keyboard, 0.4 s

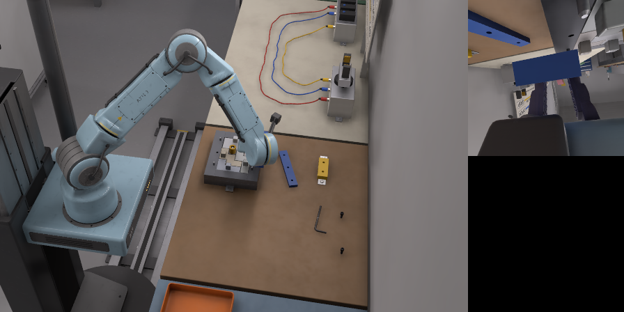R 122 1224 1283, 15 66 74, -98 1 19, 26. Base. Camera 2163, 1 70 71, 100 -2 0

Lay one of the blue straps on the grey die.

> a19 f5 w1 q1 x25
